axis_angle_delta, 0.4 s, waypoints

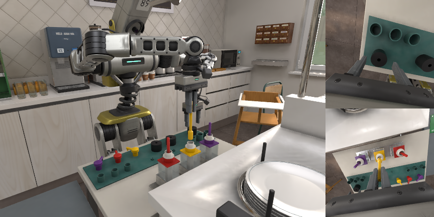R 491 12 1066, 0 0 -100, 2 -100 0, 9. L 239 268 873, 0 0 -100, 2 -100 0, 72. Base. Camera 977 -457 1279, -78 56 -30, 59 81 -2

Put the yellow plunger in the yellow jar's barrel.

right position: 0.1 0.0 -5.5; rotation: 0.66 -0.73 -0.19 0.1; gripper: 0.0
left position: 0.0 0.0 0.0; rotation: -0.52 -0.85 0.10 0.1
base: 0.0 0.0 0.0
